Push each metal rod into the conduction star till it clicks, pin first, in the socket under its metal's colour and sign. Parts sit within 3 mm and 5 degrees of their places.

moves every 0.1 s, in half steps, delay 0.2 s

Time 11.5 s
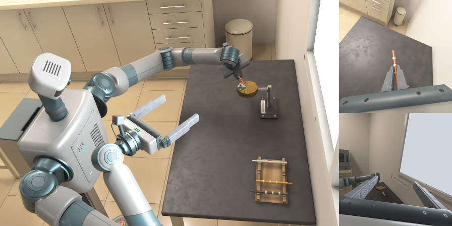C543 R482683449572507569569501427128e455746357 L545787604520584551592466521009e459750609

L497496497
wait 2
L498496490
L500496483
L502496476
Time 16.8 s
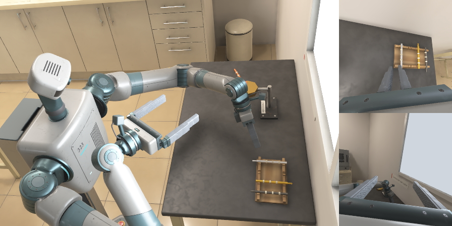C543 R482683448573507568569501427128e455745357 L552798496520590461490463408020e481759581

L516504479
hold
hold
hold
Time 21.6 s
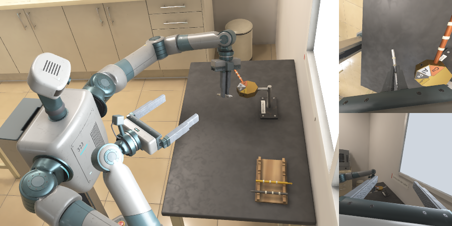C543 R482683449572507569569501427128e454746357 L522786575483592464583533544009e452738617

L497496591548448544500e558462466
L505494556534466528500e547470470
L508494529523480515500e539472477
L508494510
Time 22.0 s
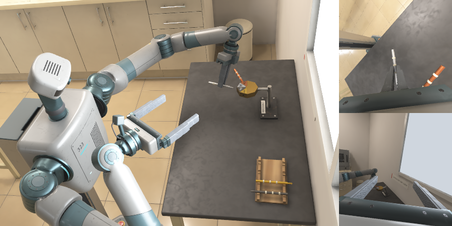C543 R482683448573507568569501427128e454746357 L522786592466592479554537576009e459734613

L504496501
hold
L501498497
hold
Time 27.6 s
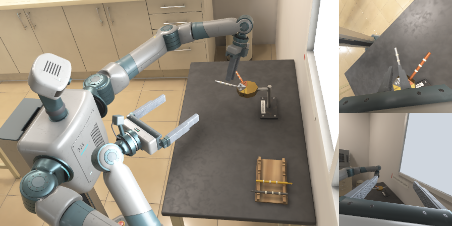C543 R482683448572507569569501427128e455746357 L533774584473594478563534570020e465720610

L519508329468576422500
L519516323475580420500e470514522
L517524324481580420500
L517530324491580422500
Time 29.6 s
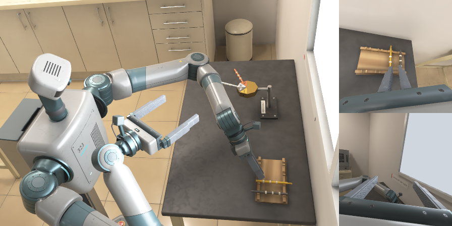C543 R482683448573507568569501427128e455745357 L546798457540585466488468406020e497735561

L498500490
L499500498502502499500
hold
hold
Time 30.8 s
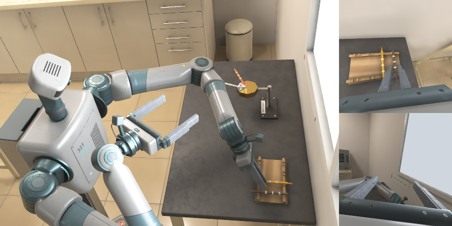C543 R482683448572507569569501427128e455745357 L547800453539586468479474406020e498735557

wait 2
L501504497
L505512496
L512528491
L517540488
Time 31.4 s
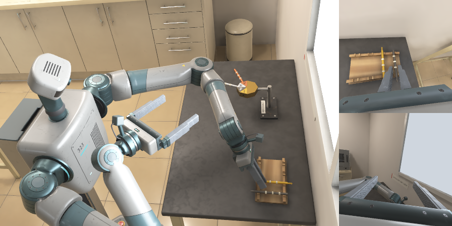C543 R482683448572507569569501427128e455745357 L547800453539586468479474406020e499735557

L520546484
L517542483
L514532486
L507520491
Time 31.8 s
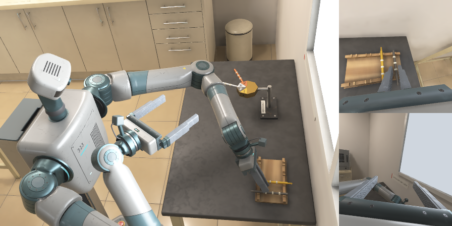C543 R482683448572507569569501427128e455745357 L550807451539586468479474406020e499739553

L502510495
hold
L500500500
L498498501500498500480
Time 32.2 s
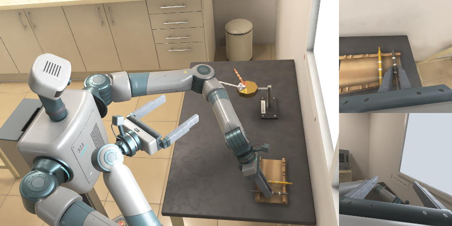C543 R482683448572507569569501427128e455745357 L551810450539586468479474406020e499741552

hold
hold
hold
hold
hold
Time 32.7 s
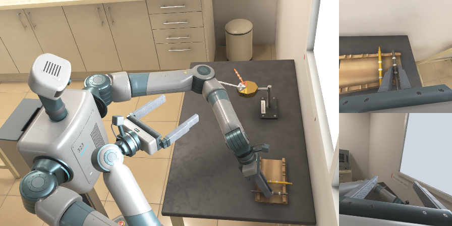C543 R482683448572507569569501427128e455745357 L551811450539586468480474405009e499741551

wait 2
L498484501e503488497
L498464501499502498500e504476501
L498428505501506497500
L493400517502512495500
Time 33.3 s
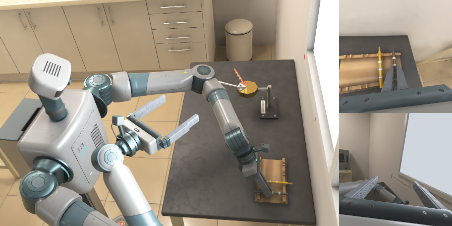C543 R482683448572507569569501427128e455745357 L552809450540586468480474406009e499739552

L486384539504524488500
L480390567508540480500
L470414600513560472500e460444625
L465438626519576465500
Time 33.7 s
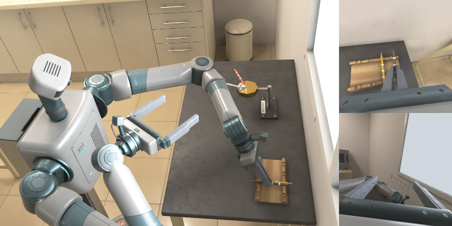C543 R482683448572507569569501427128e455745357 L550793454541585466468478408009e498731559

L459466645524588461500
L453484653528592460500
L453494651529592464500e409466642
L454498644531588468500e410466622
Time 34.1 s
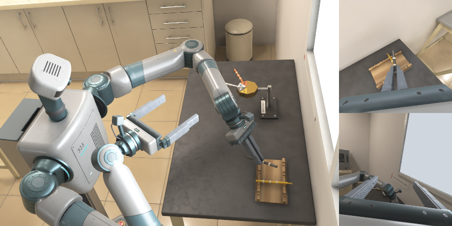C543 R482683448572507569569501427128e455745357 L545786476540581457429498430009e487724584

L456498637530586472500e416472603
L456498631529582475500e419484589
R497500497e497506499 L455500629529582479500e423490575
L457500628527582482500
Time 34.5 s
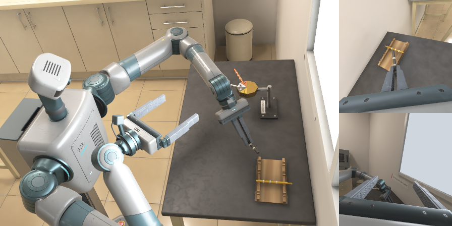C543 R482683448572507569569501427128e455745357 L538786498532582453406520472009e473720603

L455500629527584486500
L453500630524586489500
L452498632523590494500
L451498635520592497500
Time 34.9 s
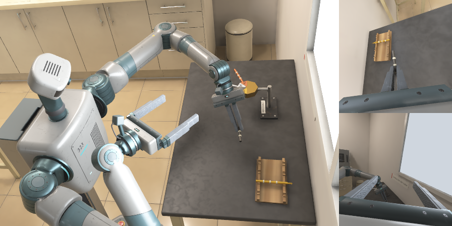C543 R482683449572507569569501427128e455746357 L531786519518587454406529518009e461719613

L447498641518598502500
L446500645515602507500e497496499
L448498651510606516500e517494488
L454498649506604521500e535494474
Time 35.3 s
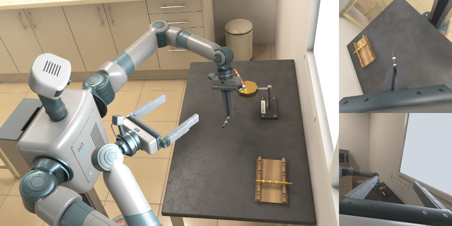C543 R482683448572507569569501427128e455746357 L524786542495591459428526565009e456719616

L469496631502590523500e547496466
L481494607499572522500e550496463
L494494570500548517500e545496465
L502496542502528510500e538496469
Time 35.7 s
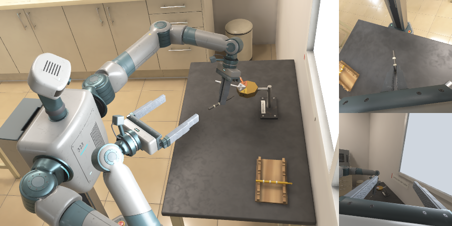C543 R482683449572507569569501427128e454746357 L518786563467589470467519592009e461718613

L505498519
L505498509
hold
hold
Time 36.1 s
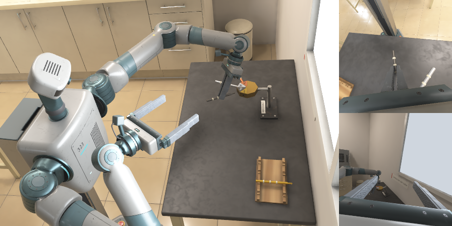C543 R482683448572507569569501427128e454746357 L519786569459588474478518596009e465718610

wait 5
L499496496
hold
hold
L497496497
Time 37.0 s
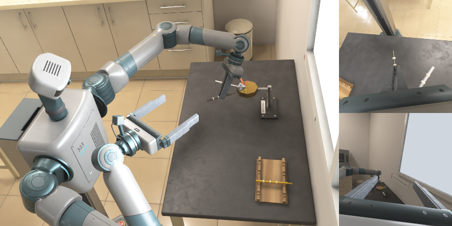C543 R482683448572507569569501427128e454746357 L519786569459588475478517596009e465718610

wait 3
L500496500
L503496501
L505496502
L507498502
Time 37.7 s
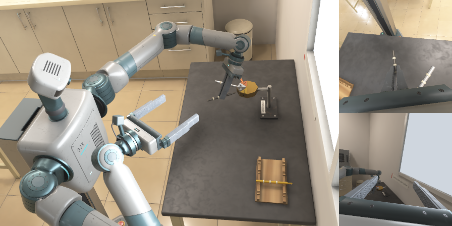C543 R482683448572507569569501427128e454746357 L520786569459588475478517596009e465718610

L509498501
L511498500
L511496500
L511496500
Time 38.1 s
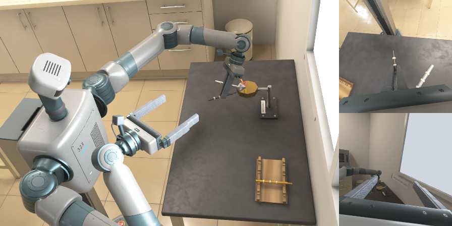C543 R482683448572507569569501427128e454746357 L521786569459588475478518596009e466718608

L509496501
L507496502
hold
hold
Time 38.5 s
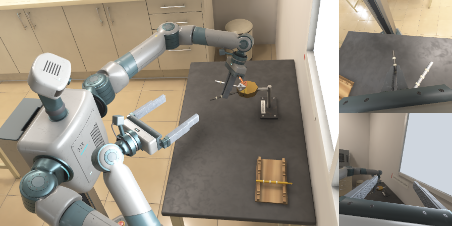C543 R482683448572507569569501427128e454746357 L523786570459588475478517596009e468718607

hold
hold
L504498501
L511498502
L520498503
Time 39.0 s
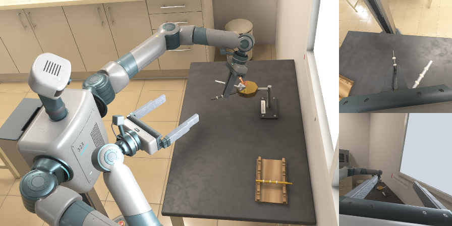C543 R482683448572507569569501427128e454746357 L524786570459588475478517596009e468718607

L525496504
L522496503
L516496503
hold
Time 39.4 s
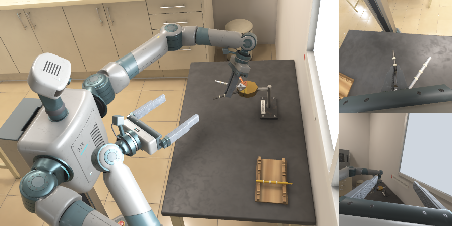C543 R481683448572507569569501427128e454746357 L527786571459587475478517596009e471718604

hold
hold
hold
hold
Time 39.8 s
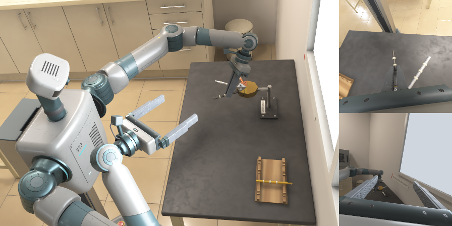C543 R481683448572507569569501427128e454746357 L527786571458587475478517596009e472719603

hold
L506496500
L502496499
L497496497
L494496496
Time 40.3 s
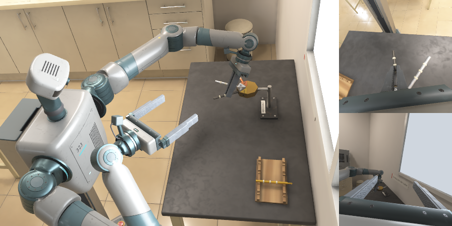C543 R481683448572507569569501427128e454746357 L527786571458587475478517596009e472719603

hold
L494496496
hold
hold
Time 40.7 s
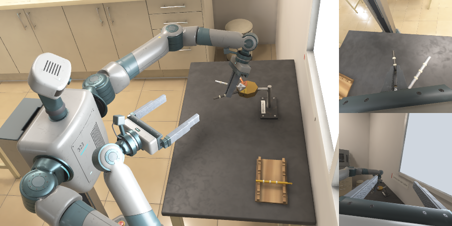C543 R482683449572507569569501427128e455746357 L527786571458587475478517596009e471718604

L494498496499500498516
hold
L495498498
hold
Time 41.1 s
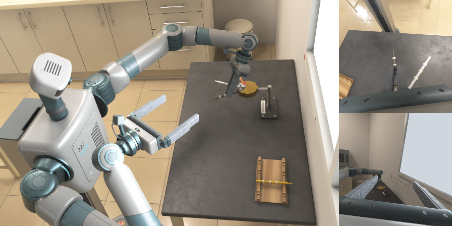C543 R482683448572507569569501427128e454746356 L527786570459588475478517596025e471718605

hold
hold
hold
hold
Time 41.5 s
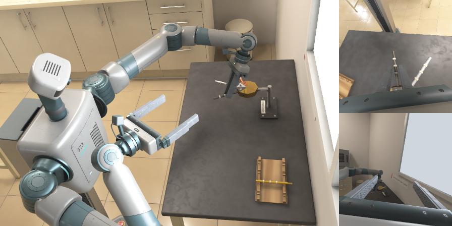C543 R482683448572507569569501427128e454746357 L527786570459588475478518596025e470718605

L496486499
L496474499
L499456496499500496500
L502446489498500488500
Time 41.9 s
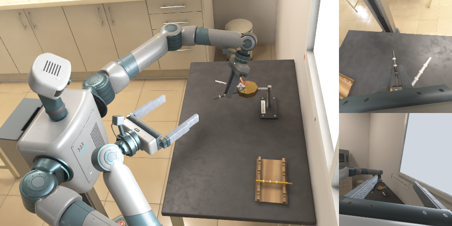C543 R482683448572507569569501427128e454746357 L527785571459588475478518596025e470718605

L510450462492498473500e471482525
L519464434489498457500e456486537
L528482396485498440500e449492542
L537496367484500427500
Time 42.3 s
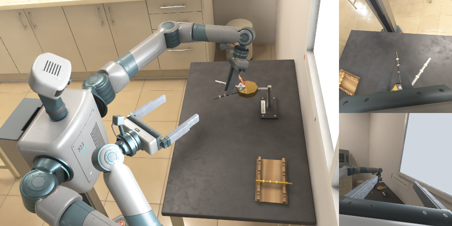C543 R482683448572507569569501427128e454746357 L528778566470591472480523595025e466715609

L543508344484500421500
L546516332487502422500
L544524329489504428500
L542530327493506432500
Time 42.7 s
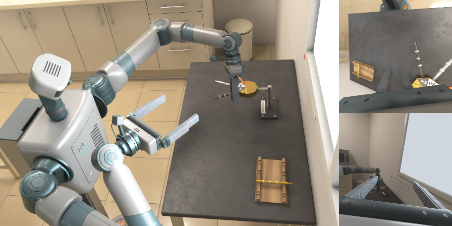C543 R482683448572507569569501427128e455746357 L535779545507594466492535593025e459716615

L537534327497506439500e552516462
L533536328502506446500
L531538327507508455500
L532540329512508464500
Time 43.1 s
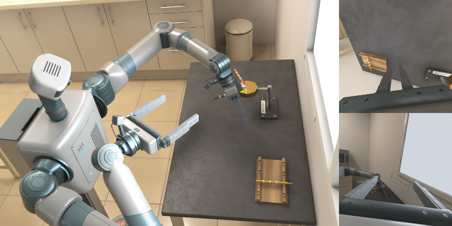C543 R482683448572507569569501427128e455746357 L542785519537586464507536593025e465719610

L532542331518508472500
L531542333522506479500
L532542337528506488500e617514324
L530542342530506495500e606508311
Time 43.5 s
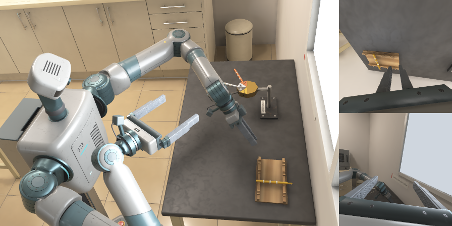C543 R482683448573507568569501427128e455746357 L547792492550581469516526595025e483723591

L526538361530506500500e586496320
L519532387527506503500e562498343
L512522421520504503500
L506514451512502504500
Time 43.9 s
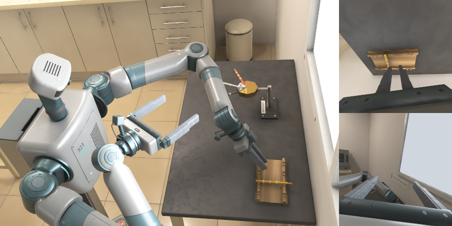C543 R482683448573507568569501427128e455745357 L552798469550585481520511597025e498723563

hold
L499502492503500501500
hold
hold
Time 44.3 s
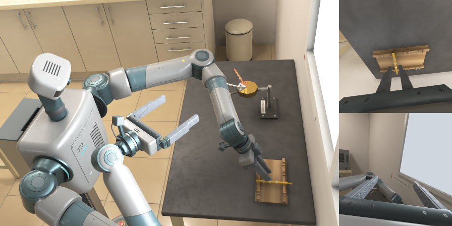C543 R482683448572507569569501427128e455745357 L553800463548586485521505598025e500723553

hold
L497498499
hold
L500502500
L506508498
L514520497
L521536494
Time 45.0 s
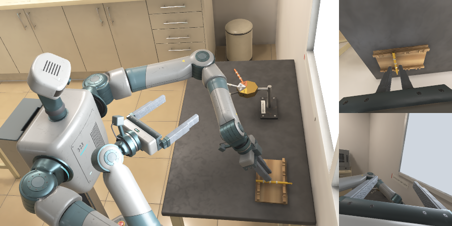C543 R482683448572507569569501427128e454745357 L554801463548586485521505598025e500724553

L527544492
L527546492
L521538494
L513528495
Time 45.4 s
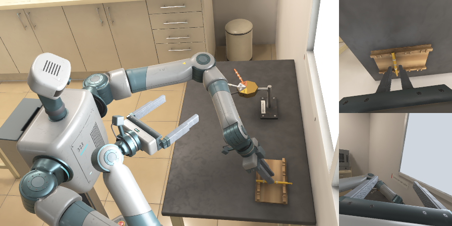C543 R482683448572507569569501427128e454745357 L557806462548587486521505598025e501727550

L508516497
hold
hold
hold
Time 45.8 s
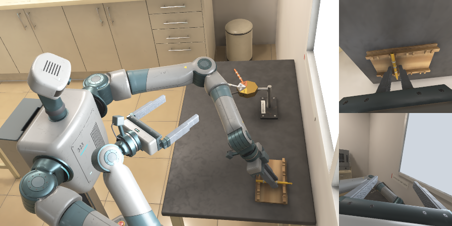C543 R482683448572507569569501427128e455745357 L560811461548587486521505598025e501730549

L497498499500500500475
hold
hold
hold
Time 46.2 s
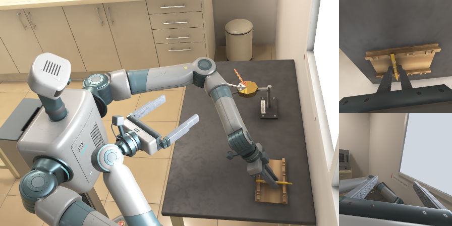C543 R482683448572507569569501427128e454745357 L560812461548586485521505598009e501730548

L498498501
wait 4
L499498503
hold
hold
L499486503
L497468503
L496436506500498500500
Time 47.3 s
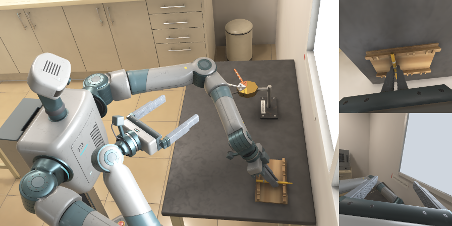C543 R482683448572507569569501427128e454745357 L560812461548586485521505598009e501730549

L492408513497494499500
L488392532495486498500
L481392558495476498500
Re499508498 L471410589492464496500e481454571
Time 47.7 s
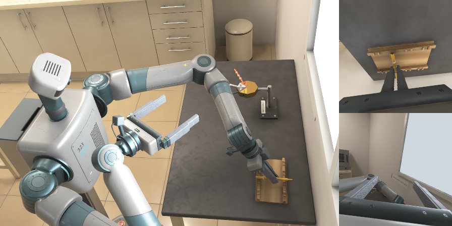C543 R482683448572507569569501427128e455745357 L560802462549586486519506598009e501724552

L463432615490454497500e473468584
L456460637488446496500e464484600
L452478649486440497500
L450492654487438498500
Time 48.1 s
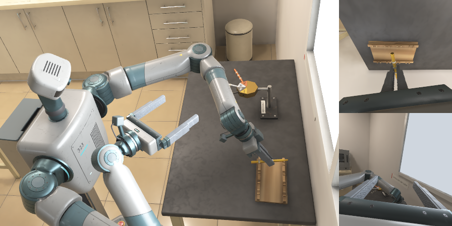C543 R482683448572507569569501427128e455745357 L556788476553585491500510599009e497718565

L447498658489436500500
L447500658492436501500
L447500658492434503500
L445500658494434502500
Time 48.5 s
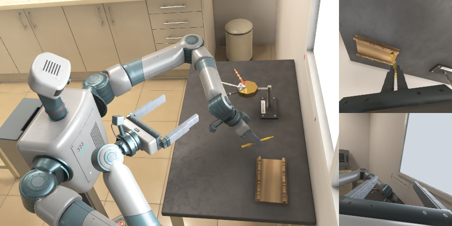C543 R482683448572507569569501427128e454745357 L548787501554584503468518593009e489719582

L445500660497434503500e448500574
L448500657499436504500e449500570
L455500650501440504500e452498560
L464498630503450503500e458502547
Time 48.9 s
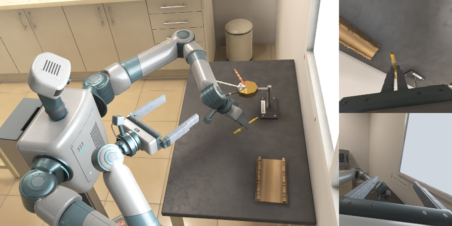C543 R482683448572507569569501427128e454746357 L540787526550585519437520575009e480719595

L477498606503460503500e467500538
L489498574503474503500e478500523
L496498546
L500498523503494501500
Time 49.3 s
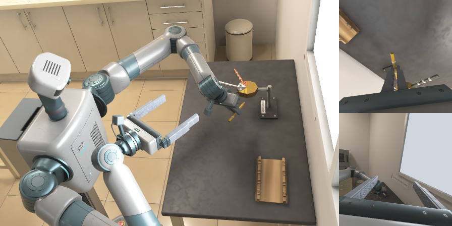C543 R482683449572507569569501427128e454746357 L535787546541585532419518556009e473719602

L500496511
L499496504
hold
hold
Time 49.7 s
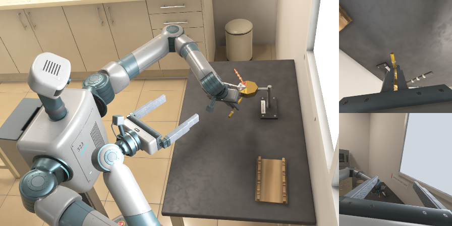C543 R482683448572507569569501427128e454746357 L535787551539586534417517552009e472719603

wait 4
L496496495
hold
hold
hold
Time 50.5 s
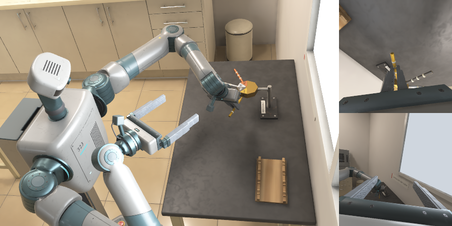C543 R482683448572507569569501427128e454746357 L535787551539585534417517552009e472719603

hold
L498496501
L501496504
L503496508
L506496511
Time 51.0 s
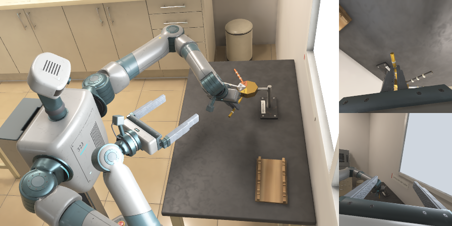C543 R482683448572507569569501427128e454746357 L535787551539585534417517552009e472719603

L506496511499500498500
L506498511
L504498511
L504498511
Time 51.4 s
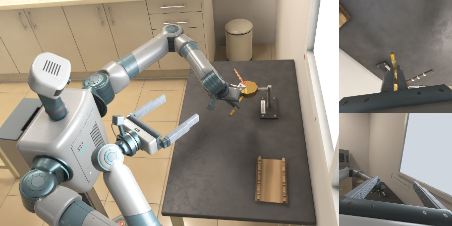C543 R482683448572507569569501427128e454746357 L537787553539585534417517552009e471719604

L503496509
L503496508
hold
hold
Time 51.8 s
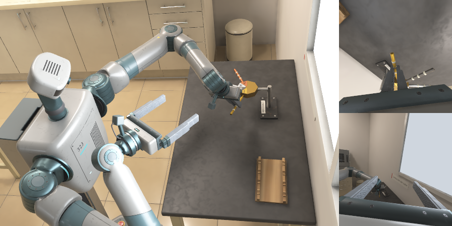C543 R482683448572507569569501427128e454746357 L538787554539585534417518552009e470719605

hold
hold
L501496504
L506496511
L511496519
